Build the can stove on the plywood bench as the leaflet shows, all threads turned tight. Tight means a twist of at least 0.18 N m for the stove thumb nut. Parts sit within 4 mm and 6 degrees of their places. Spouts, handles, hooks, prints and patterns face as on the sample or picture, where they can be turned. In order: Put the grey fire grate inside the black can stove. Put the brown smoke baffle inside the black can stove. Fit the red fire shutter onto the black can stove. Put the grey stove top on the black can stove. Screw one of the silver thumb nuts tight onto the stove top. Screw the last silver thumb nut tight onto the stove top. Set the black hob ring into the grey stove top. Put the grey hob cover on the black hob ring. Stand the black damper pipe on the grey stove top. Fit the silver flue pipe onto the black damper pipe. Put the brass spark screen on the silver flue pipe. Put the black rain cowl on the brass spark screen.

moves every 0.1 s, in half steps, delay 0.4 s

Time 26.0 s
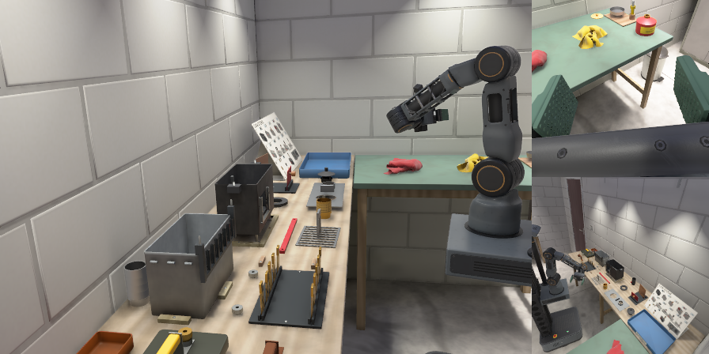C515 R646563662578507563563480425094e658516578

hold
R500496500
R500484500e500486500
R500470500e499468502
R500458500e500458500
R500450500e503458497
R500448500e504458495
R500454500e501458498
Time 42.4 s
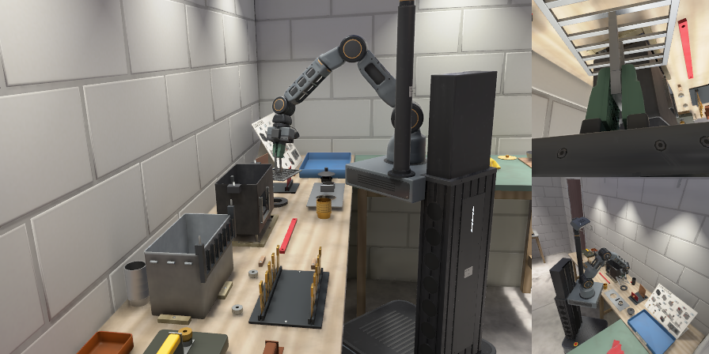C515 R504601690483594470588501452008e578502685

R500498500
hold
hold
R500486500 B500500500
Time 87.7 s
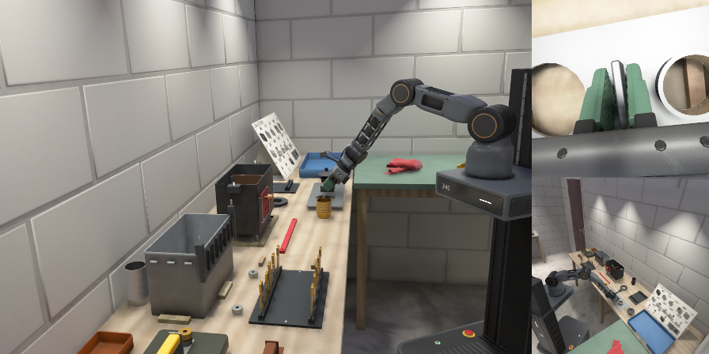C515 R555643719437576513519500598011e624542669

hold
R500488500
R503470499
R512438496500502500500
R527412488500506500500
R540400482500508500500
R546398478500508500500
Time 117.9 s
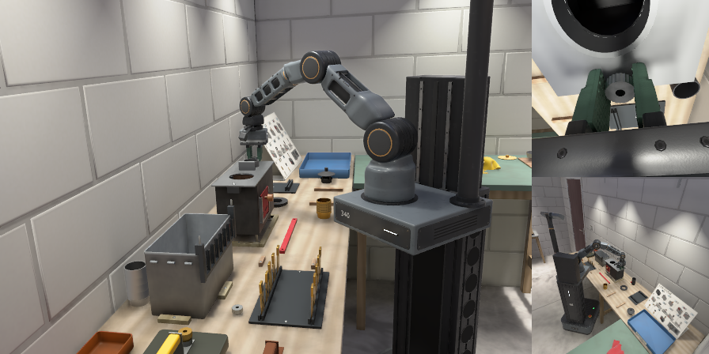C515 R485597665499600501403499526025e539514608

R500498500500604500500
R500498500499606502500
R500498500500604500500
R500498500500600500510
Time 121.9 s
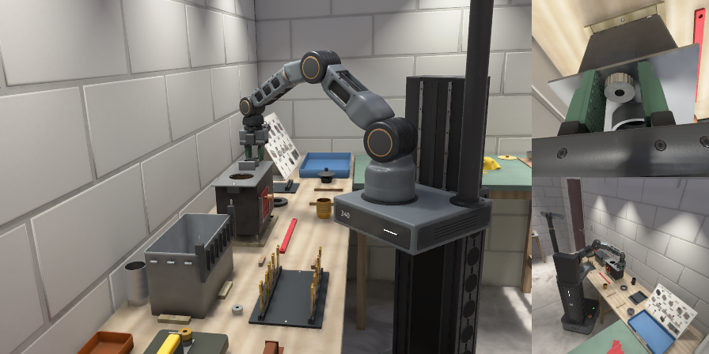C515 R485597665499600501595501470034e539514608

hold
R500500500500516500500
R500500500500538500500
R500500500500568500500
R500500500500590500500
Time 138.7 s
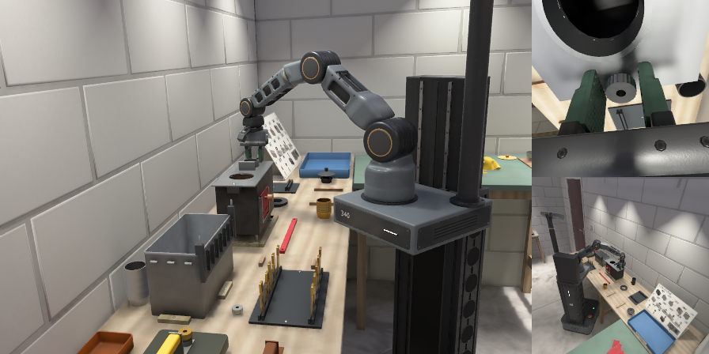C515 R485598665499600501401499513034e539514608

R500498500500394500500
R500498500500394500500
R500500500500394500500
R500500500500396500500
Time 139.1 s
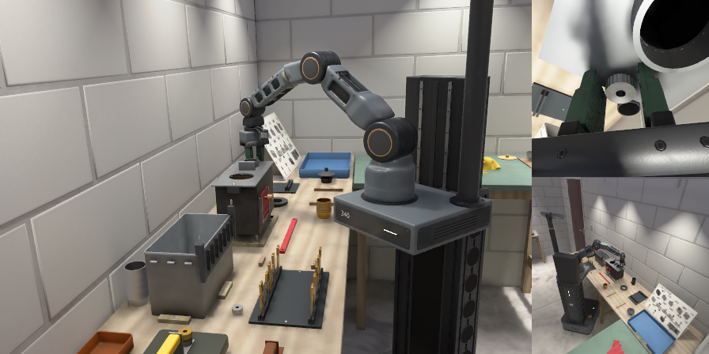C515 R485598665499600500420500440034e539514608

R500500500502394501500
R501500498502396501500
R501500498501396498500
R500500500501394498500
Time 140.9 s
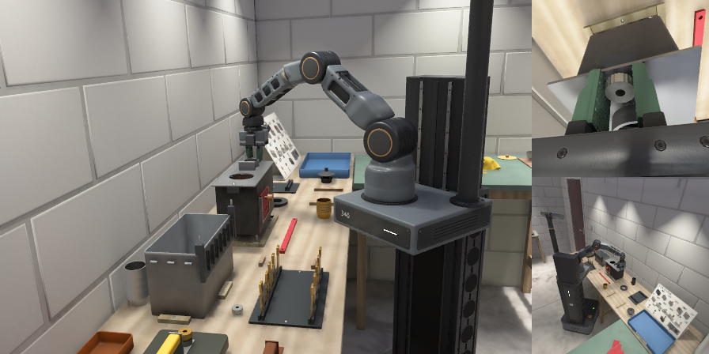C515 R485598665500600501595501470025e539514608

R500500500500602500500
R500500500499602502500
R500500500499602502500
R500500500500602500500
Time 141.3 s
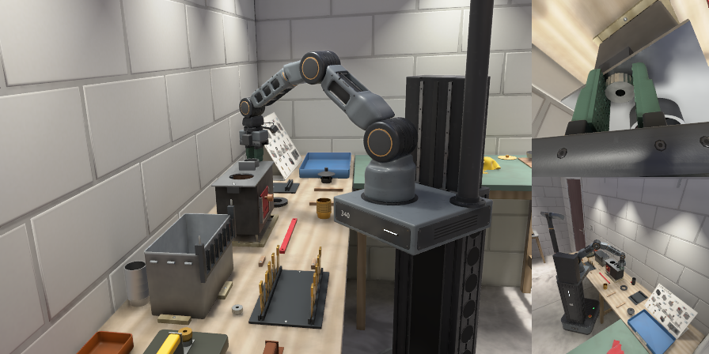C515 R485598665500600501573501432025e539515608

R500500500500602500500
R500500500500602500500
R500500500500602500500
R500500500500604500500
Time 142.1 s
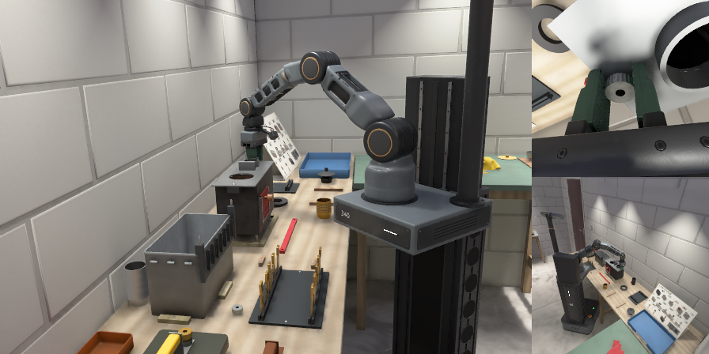C515 R485598665499600501437500422025e539515608

hold
R500500500500502500500
R500500500500508500500
R500500500500512500500
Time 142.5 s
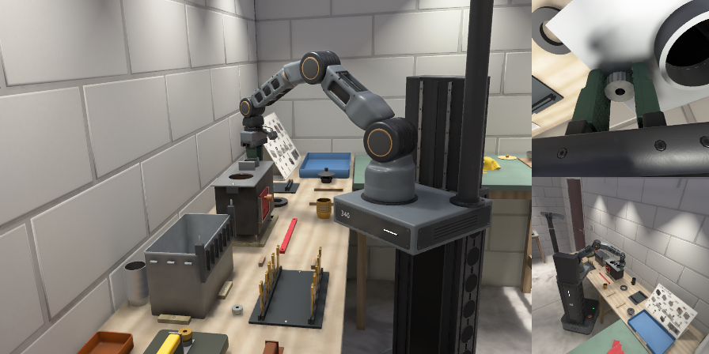C515 R485598665499600501442500419025e539515608

R500500500500514500500
hold
R500500500500506500500
hold
hold
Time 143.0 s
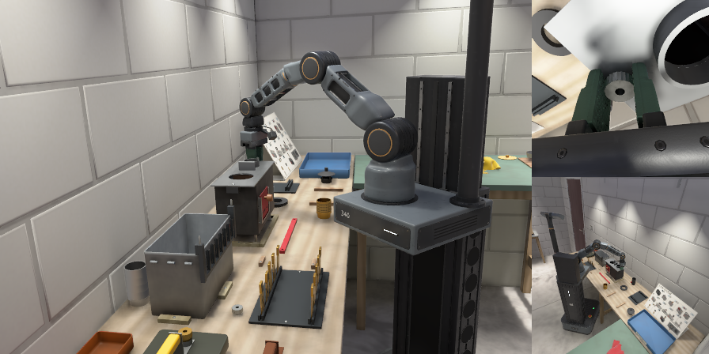C515 R485598665499600501439500421025e539515608

R500500500500504500512
hold
hold
hold
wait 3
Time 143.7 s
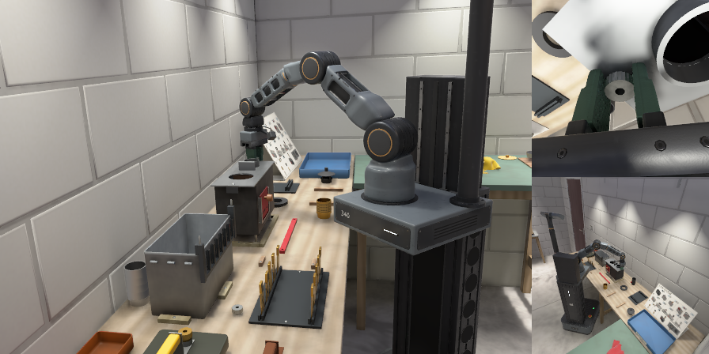C515 R485598665499600501437500423025e539515608

hold
R501486498
R501470496500500500503
R502446488500496500500
R506432477500492500500
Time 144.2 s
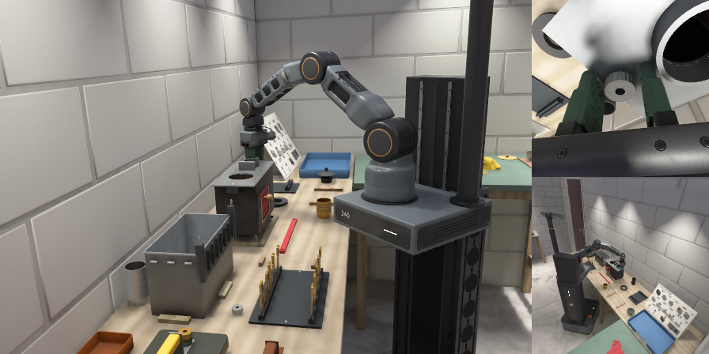C515 R485598665499600501436500423037e539515608

R512432455500486500500
R517446434500478500500
R519464417500472500500
R520480407500470500500
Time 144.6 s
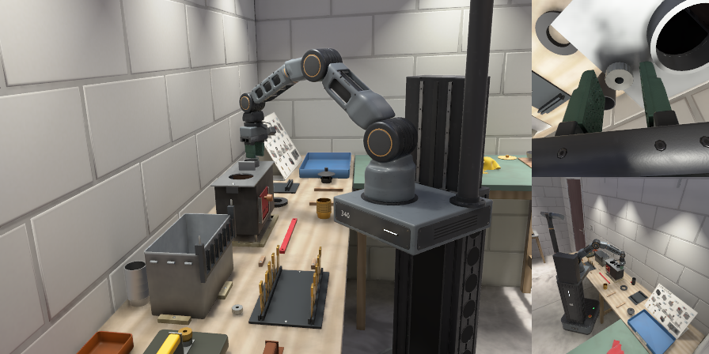C515 R485592664499600501436500423037e540512606

R521496404498468499500
R522506402498466499500
R523514400500466500500
R521518397500466500500
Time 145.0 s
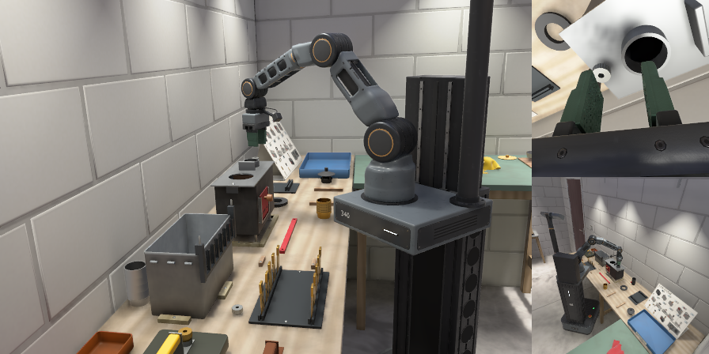C515 R488580651499600501449500414040e547501596

R521522397499466497500
R519524399499466497500
R515526397498464499500
R511526396499464502500
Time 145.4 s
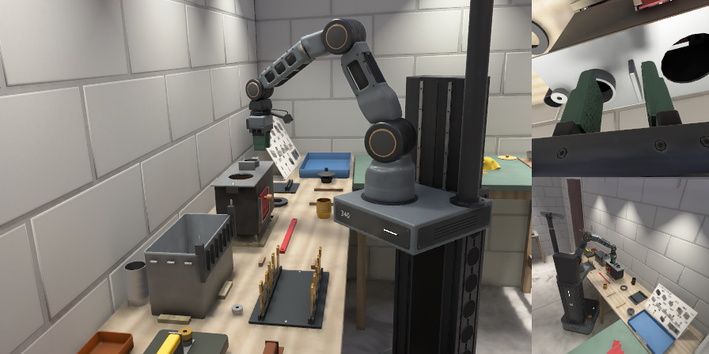C515 R493581630499600501471501404040e554493584

R505526396500464500500
R501526396498466499500
R499528394498464499500
R497526395498464499500
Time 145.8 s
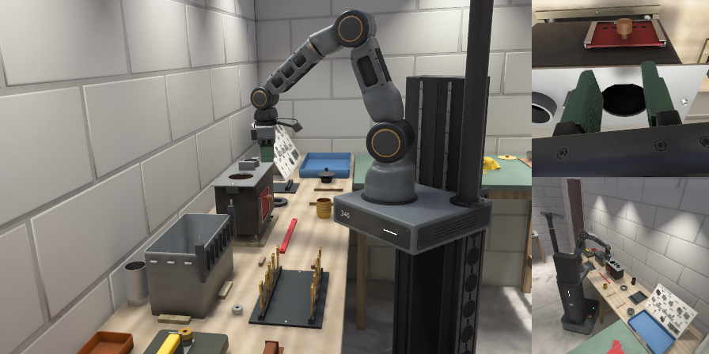C515 R497586608500600501497501400040e560489575

R495526394498464499500
R491526395500464500500
R491526395500464500500
R487526393497462501500
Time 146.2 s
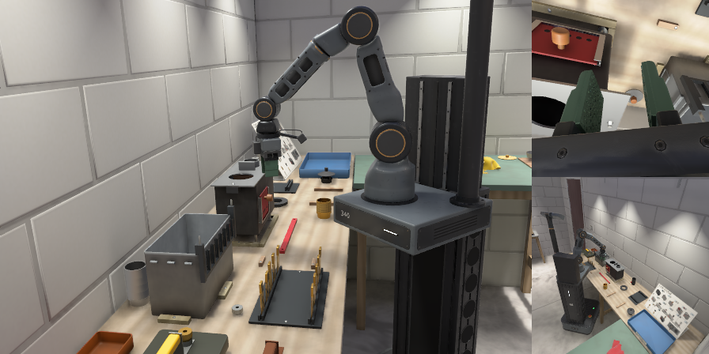C515 R497592585499600501524501403040e561488569

R482528394497462501500
R478528395498464499500
R473526397498464499500
R468526398500464500500
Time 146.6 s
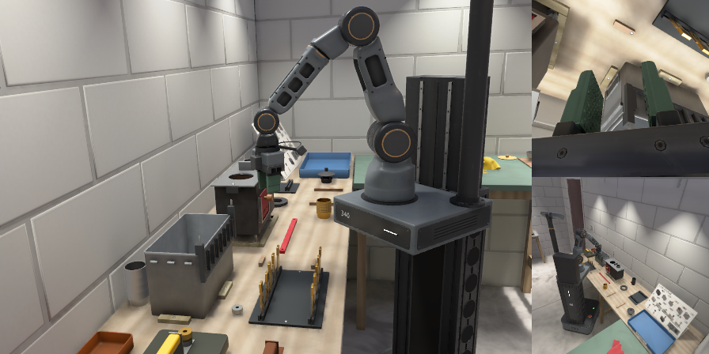C515 R496597562500600501549501413040e558489563

R464528398499464502500
R462532397497464501500
R463536402498464499500
R464540404500466500500
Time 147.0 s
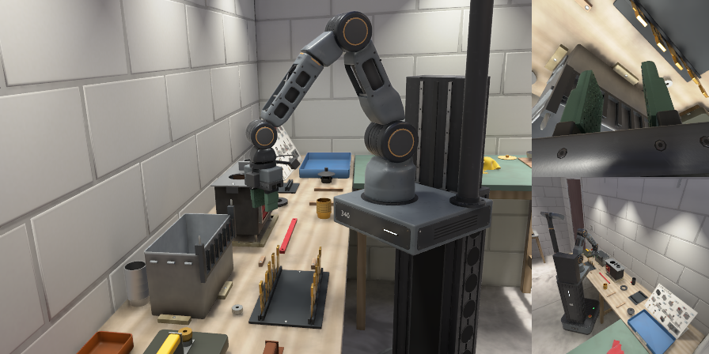C515 R492603540500600500571500429040e550493555

R463548406500468500500
R466556411497470501500
R470568422497472501500
R475578434500476500500
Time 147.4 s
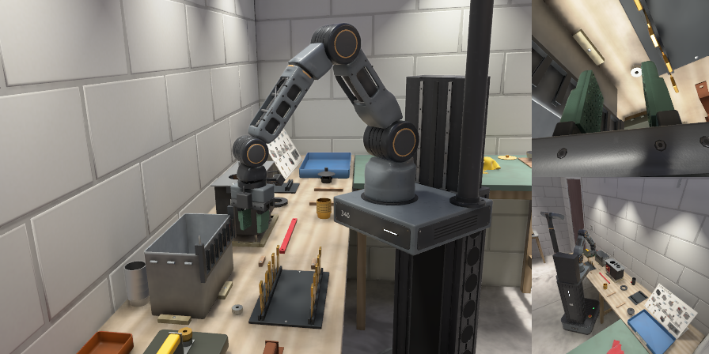C515 R485609518499600500587501451040e540500544

R481578453500484500500
R487572472497490501500
R493552489
R497532497
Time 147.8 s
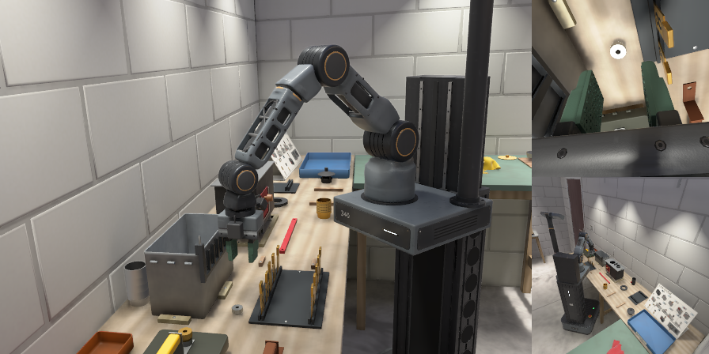C515 R478621500499600500596501472040e531513532

R496516499500500500500
hold
hold
hold
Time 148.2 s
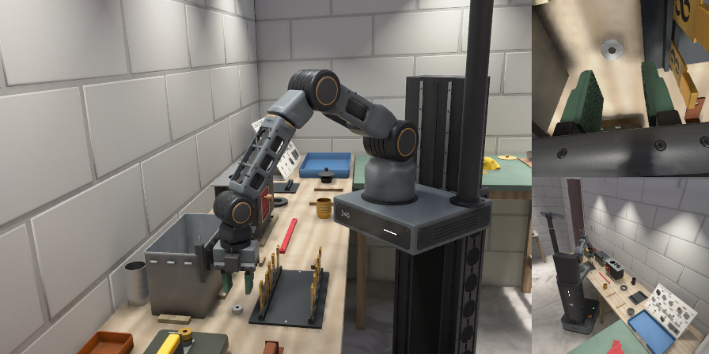C515 R476636493500600500598500481040e526525525

R499506504
R495518507
R493532508
R492540510
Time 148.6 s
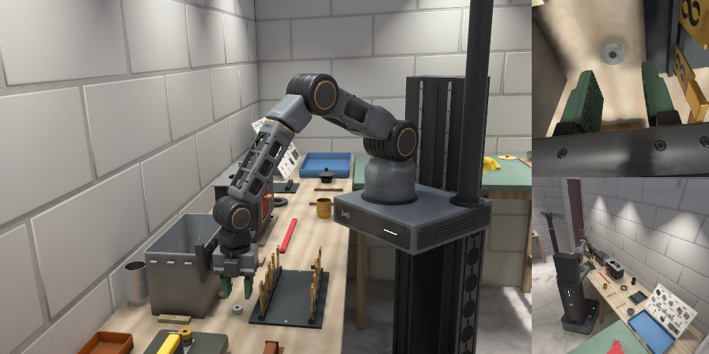C515 R475638493500600500598500481040e525527525

R495540507
R499534504
R500526500
R500518500
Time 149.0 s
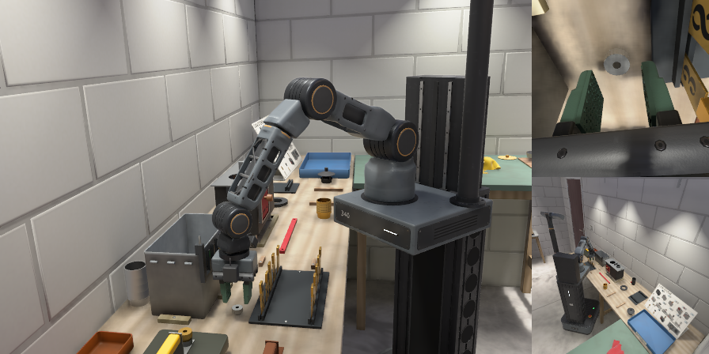C515 R474643494500600500598500481040e523529525

R500510500
hold
hold
R500500500500500500473
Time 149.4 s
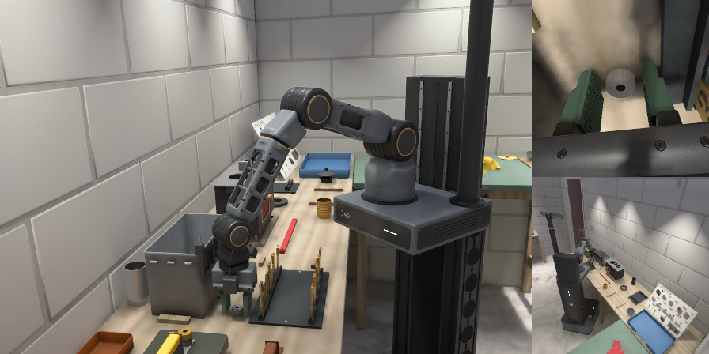C515 R474649495500600500598500481040e521535524

hold
hold
hold
hold
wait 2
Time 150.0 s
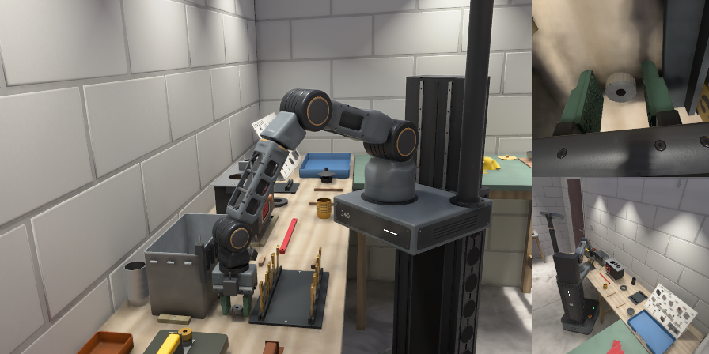C515 R474650495500600500598500481039e521536524

hold
R503486499
R504470499
R506444500
R509424503500498500500
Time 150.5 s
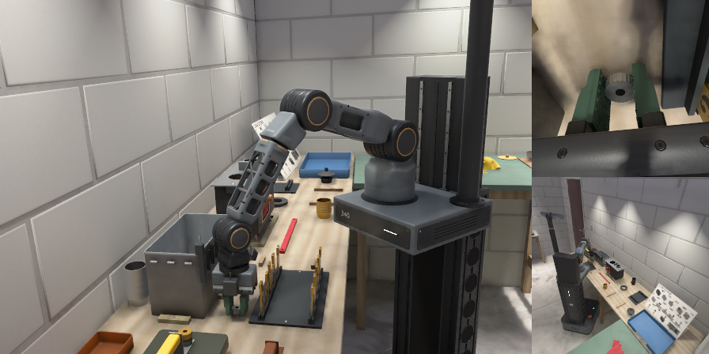C515 R474650495500600500598500481025e521536524

R514408509500496500500
R519404519500492500500
R521404535500488500500
R527410550501486498500
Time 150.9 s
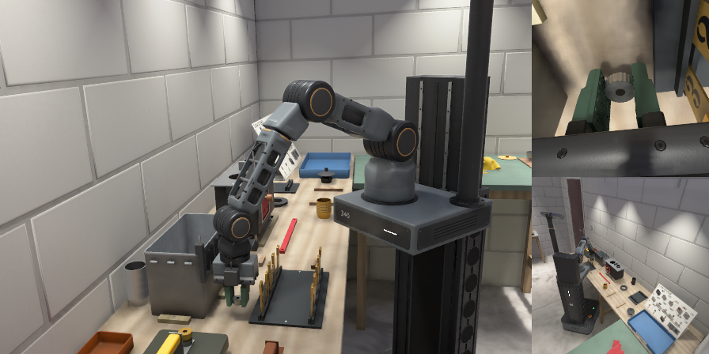C515 R475642495499600499598501481025e523531525

R530424564501482498500
R533438575502478501500
R535452587502476501500
R534464595501474498500
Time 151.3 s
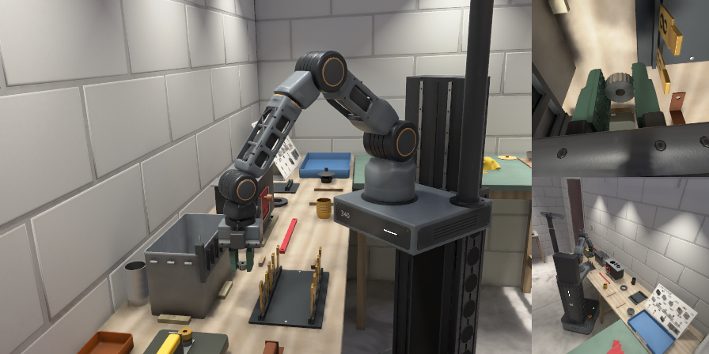C515 R479621500499600499599501488025e531514531

R530472600501472498500
R523474602501470498500
R515474603502468501500
R506474604502468501500
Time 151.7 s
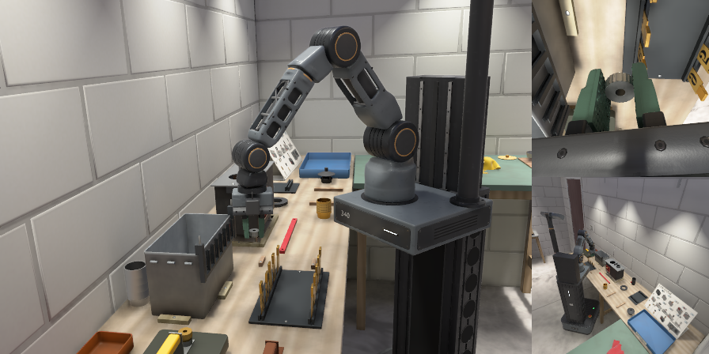C515 R487609517499600500600501504025e540501542

R495472604500468500500
R485472603501468498500
R473472601503468499500
R463472599502466501500
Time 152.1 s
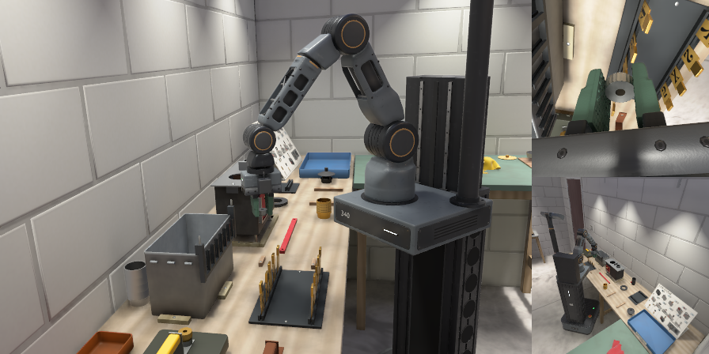C515 R491603538499600500596501526025e548493553

R453472596502468501500
R446474591500468500500
R441478587500470500500
R442482586502470501500
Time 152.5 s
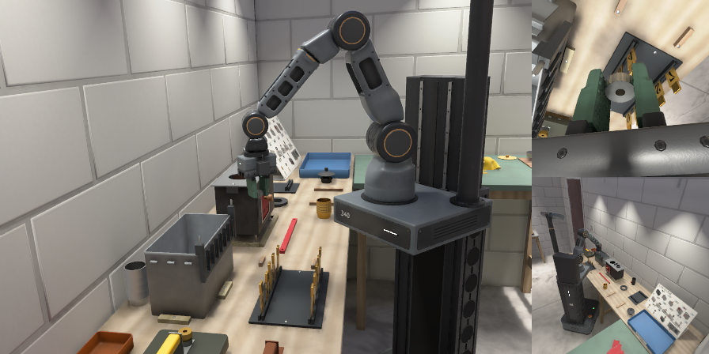C515 R487597560499600500588501548025e552491562

R450490576502474501500
R459498562500478500500
R473508539500486500500
R484514520502494501500
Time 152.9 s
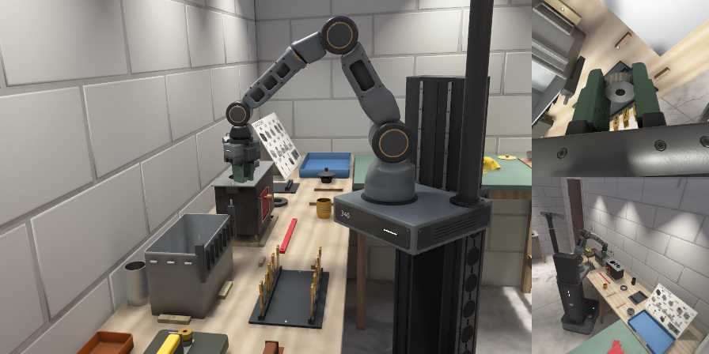C515 R476592579499600500574501567025e547493568

R494510506502498501500
hold
hold
R502500501
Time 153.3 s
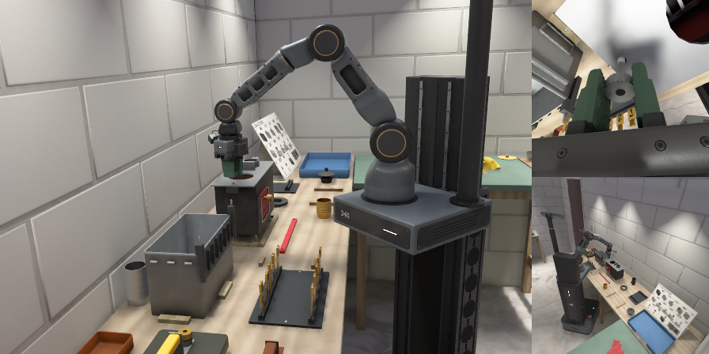C515 R469592591500600500564500576025e540498574

R500504500
R499508502
R499510502
R502512501
R502512501
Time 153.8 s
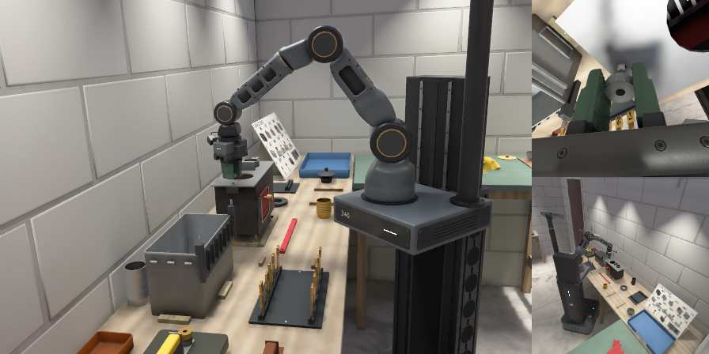C515 R469593591499600501564500577025e539498574

R500512500501500503500
R500510500
R500510500500500500500
R500500500
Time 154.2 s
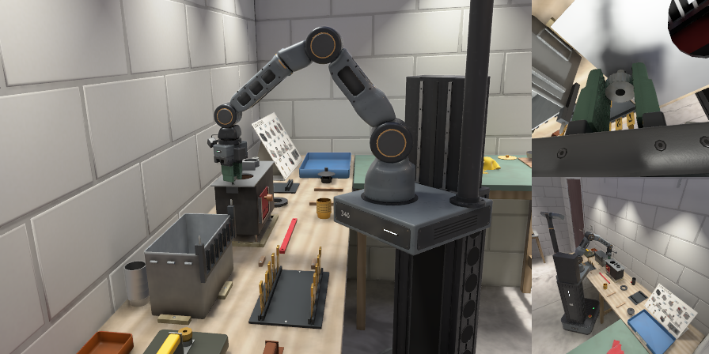C515 R469595591499600501564500577025e538499574

hold
hold
hold
hold
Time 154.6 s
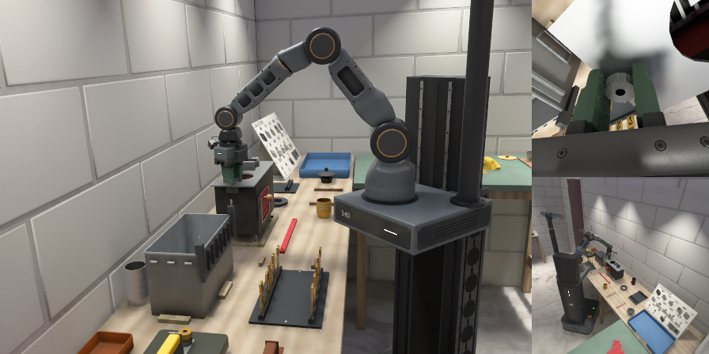C515 R469596592499600501564500577025e538499574

hold
R500500500500516500500
R500500500500538500500
R500500500500568500500
R500500500499594502500
R500500500499606502500
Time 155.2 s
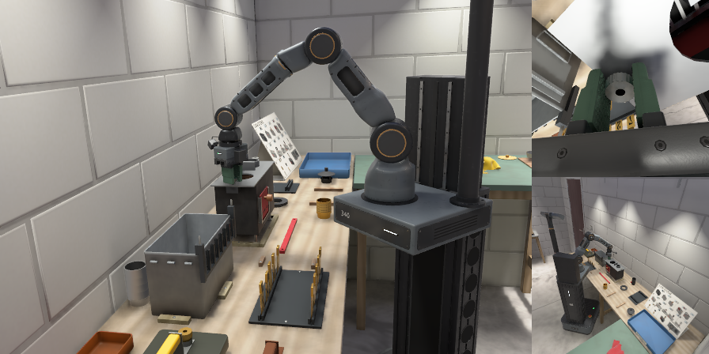C515 R469596592499600501564500577025e538499574

R500500500499610502500
R500500500499610502500
R500500500499610502500
R500500500499610502500
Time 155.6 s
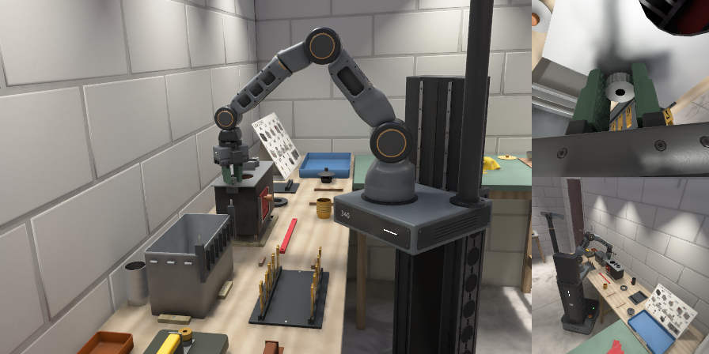C515 R469596591499600501592501540025e538499574

R500500500501610503500
R500500500501610503500
R500500500501612503500
R500500500501612503500
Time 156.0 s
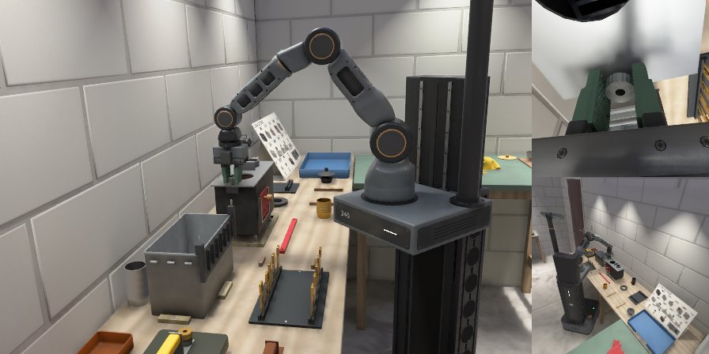C515 R469596591500600501592501461025e538500574

R500500500501610503500
R500500500501610503500
R500500500501610503500
R500500500501608503500
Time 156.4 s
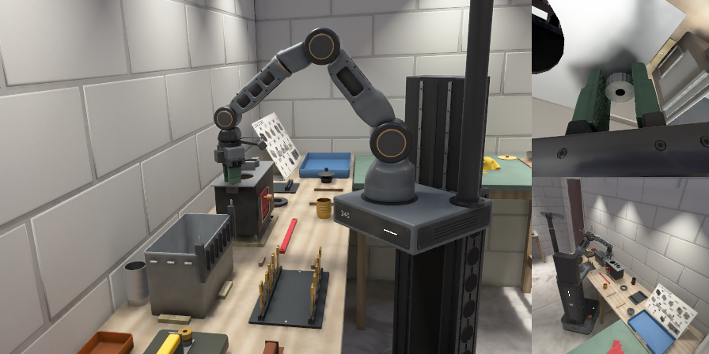C515 R469597591500600501534501406025e537500574

R500500500502610501500
R500500500502610501500
R500500500502610501500
R500500500502610501500
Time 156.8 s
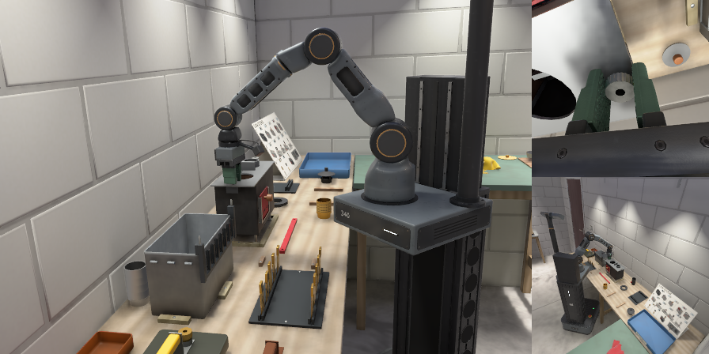C515 R469597592499600500455500411025e537500575

R500498500502608501500
R500498500502610501500
R500498500501610503500
R500498500501610503500
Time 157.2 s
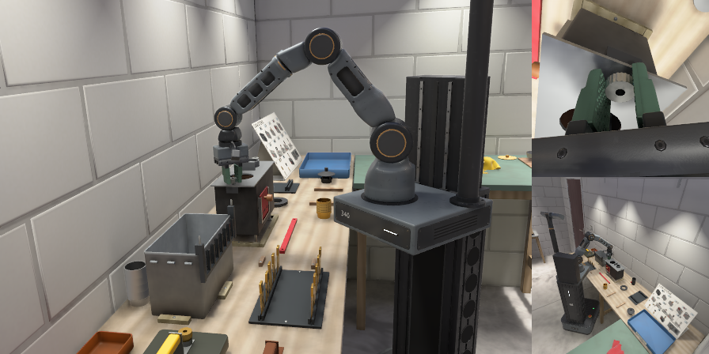C515 R469597592499600501404500471025e538500574

R500498500501608503500
R500498500501610503500
R500498500501606503510
R500500500501584503509
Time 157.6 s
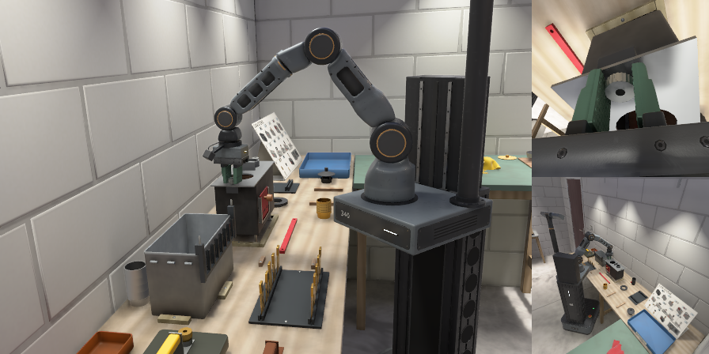C515 R469597592499600501413499550025e538500574

R500500500502550501500
R500500500502510501500
R500500500502472501500
R500500500500434500500
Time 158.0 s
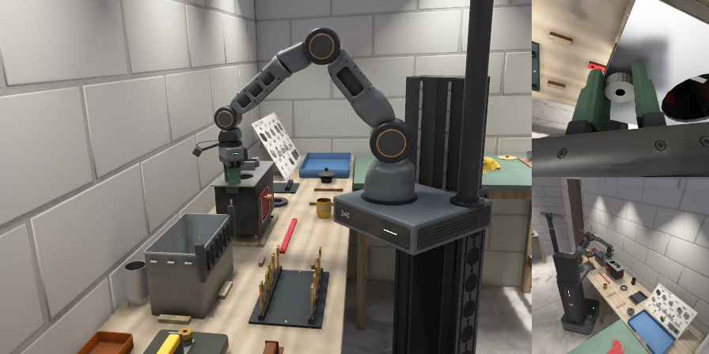C515 R469597592499600500475500597025e538500575

R500500500500406500500
R500500500500394500500
R500500500500390500500
R500500500501390498500
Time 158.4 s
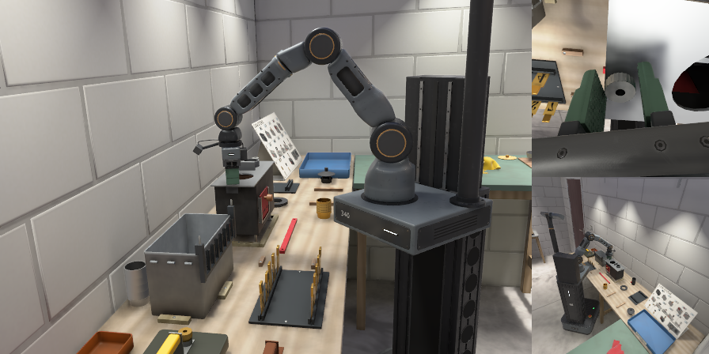C515 R469597592499600501487499599034e538500574

R500500500501392498500
R500500500500392500500
R500500500500392500500
R500500500500390500500
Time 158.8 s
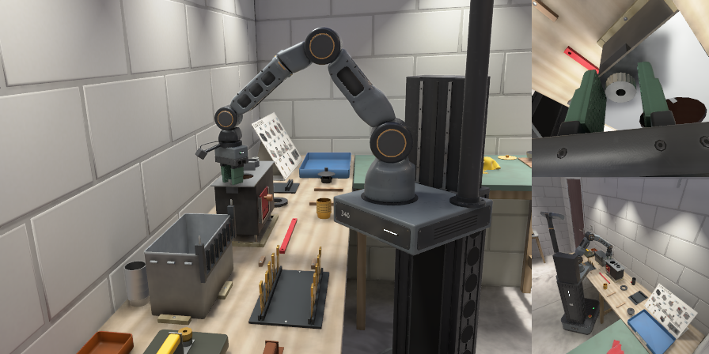C515 R469597591499600501423499564034e538499574

R500500500501392498500
R500500500501392498500
R500500500500396500500
R500500500500420500500
